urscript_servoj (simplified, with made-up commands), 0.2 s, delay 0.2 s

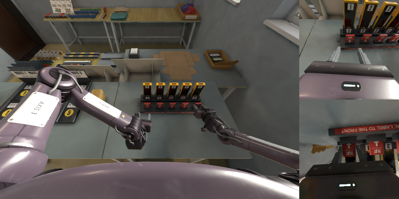R joints 14 70 -65 103 25 -26 69, 527 -338 919, 87 0 -50, 0 100 0, 41. L joints 83 16 -130 119 -45 -84 -10, 429 34 970, 85 -12 -51, -14 -99 0, 55. Torso joints 849. Base. Head 0 54. Camera 128 -2 1550, 58 0 -81, 0 -100 0
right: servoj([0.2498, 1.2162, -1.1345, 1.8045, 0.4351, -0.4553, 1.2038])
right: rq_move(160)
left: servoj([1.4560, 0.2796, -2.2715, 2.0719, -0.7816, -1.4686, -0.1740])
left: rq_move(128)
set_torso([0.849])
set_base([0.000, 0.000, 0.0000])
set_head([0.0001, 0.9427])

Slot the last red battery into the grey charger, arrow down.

right: servoj([0.2459, 1.2086, -1.1372, 1.7959, 0.4463, -0.4502, 1.1976])
right: rq_move(128)
left: servoj([1.4562, 0.2790, -2.2710, 2.0705, -0.7816, -1.4671, -0.1744])
set_base([0.000, 0.000, -0.0003])
